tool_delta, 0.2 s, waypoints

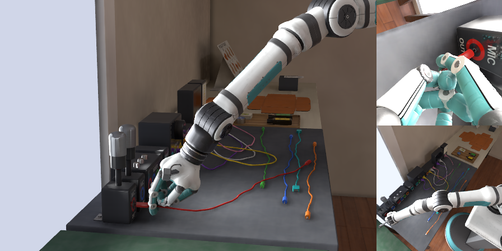R -72 490 1315, -51 86 6, -16 -16 97, 16, tips 0 19 122, 8 -4 148, 3 7 145, 17 -11 100, 23 8 77. Base. Camera 519, 0 21 98, 100 0 0

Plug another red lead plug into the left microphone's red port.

R500500500500500500508t500514473i496503496m500497499r495494493l497499516 B500500500
